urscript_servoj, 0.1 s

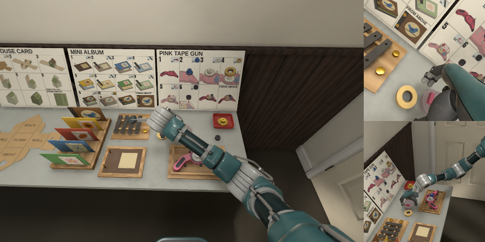R joints 37 7 -55 88 4 -83 56, 563 80 68, -1 0 -100, 100 -2 -1, 70, tips 15 4 124, 24 89 125, 6 90 125, -10 41 66, -21 39 59. Torso joints 750. Base. Head 0 52. Camera 129 -1 684, 61 0 -79, 0 -100 0
servoj([0.6511, 0.1184, -0.9654, 1.5298, 0.0741, -1.4540, 0.9724])
rq_move(69)
set_thumb([0.015, 0.004, 0.124])
set_index([0.024, 0.089, 0.125])
set_middle([0.006, 0.090, 0.125])
set_ring([-0.010, 0.041, 0.066])
set_little([-0.021, 0.039, 0.059])
set_torso([0.750])
set_base([0.000, 0.000, 0.0000])
set_head([0.0003, 0.9065])

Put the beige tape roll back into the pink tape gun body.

servoj([0.6500, 0.0775, -0.9787, 1.4291, 0.0449, -1.3799, 0.9879])
set_ring([-0.010, 0.041, 0.065])
set_little([-0.021, 0.039, 0.058])
